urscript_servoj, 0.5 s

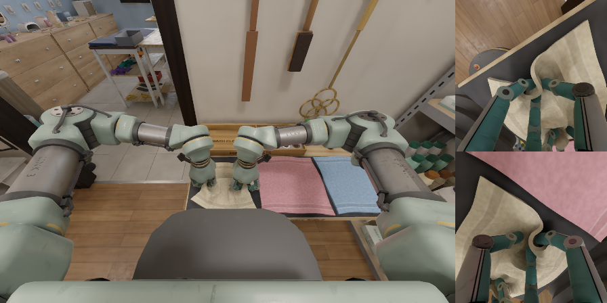R joints 83 24 -98 119 -132 101 64, 388 -60 16, 0 0 -100, -100 0 0, 19, tips 0 -22 143, 14 8 141, -12 7 140. L joints 87 27 -102 121 -129 96 65, 390 83 18, 0 0 -100, 100 0 0, 15, tips 0 28 144, 8 5 146, -7 6 146. Torso joints 268. Base. Head 0 49. Camera 104 0 540, 66 0 -75, 0 -100 0
servoj([1.4547, 0.4174, -1.7040, 2.0735, -2.3015, 1.7667, 1.1229]) # right
rq_move(221) # right
set_thumb([0.000, -0.022, 0.143]) # right
set_index([0.014, 0.008, 0.141]) # right
set_middle([-0.012, 0.007, 0.140]) # right
servoj([1.5144, 0.4744, -1.7735, 2.1037, -2.2448, 1.6781, 1.1419]) # left
rq_move(228) # left
set_thumb([0.000, 0.028, 0.144]) # left
set_index([0.008, 0.005, 0.146]) # left
set_middle([-0.007, 0.006, 0.146]) # left
set_torso([0.268])
set_base([0.000, 0.000, 0.0000])
set_head([-0.0005, 0.8486])

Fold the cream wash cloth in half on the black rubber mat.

rq_move(183) # right
set_thumb([0.000, -0.031, 0.146]) # right
set_index([0.026, 0.015, 0.146]) # right
set_middle([-0.026, 0.015, 0.146]) # right
servoj([1.5130, 0.4743, -1.7740, 2.1016, -2.2443, 1.6771, 1.1405]) # left
rq_move(208) # left
set_thumb([0.000, 0.034, 0.145]) # left
set_index([0.021, -0.012, 0.147]) # left
set_middle([-0.020, -0.011, 0.147]) # left
set_base([0.000, 0.000, -0.0001])
